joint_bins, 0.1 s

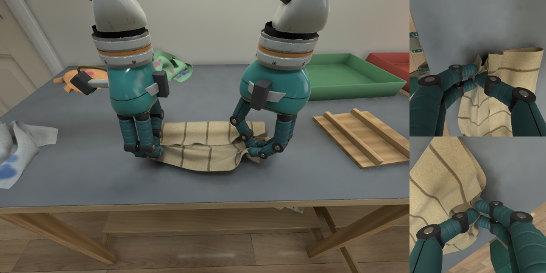R joints 73 43 -76 105 75 -81 -152, 391 -91 40, -3 0 -100, -65 -76 2, 0, tips 0 -8 142, 12 4 145, -12 4 143. L joints 78 43 -83 104 -101 76 72, 393 90 40, -4 0 -100, 99 -10 -4, 0, tips 0 4 142, 12 -9 145, -12 -8 145. Torso joints 486. Base. Head 0 45. Camera 189 0 265, 71 0 -71, 0 -100 0

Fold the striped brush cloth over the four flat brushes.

130 127 130 124 132 126 129 0 128 128 128 128 128 128 128 128 128 129 128 130 124 134 130 124 0 128 128 128 128 128 128 128 128 128 128 128 128 128 128 128
